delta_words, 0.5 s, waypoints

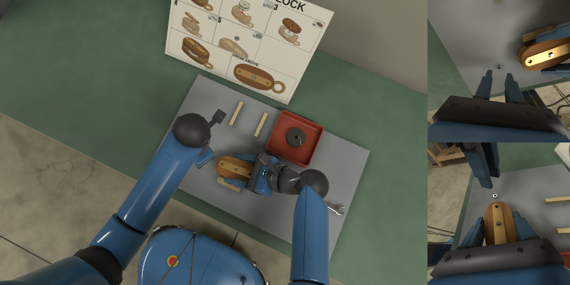R 63 887 158, -75 60 28, 35 0 94, 62. L -39 860 190, 0 100 0, 61 0 -80, 30. Base. Camera 950, 1 97 25, 100 -1 0

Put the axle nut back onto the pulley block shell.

R down 6 near 1 tipaway 0 open 16 L right 0 B500500500
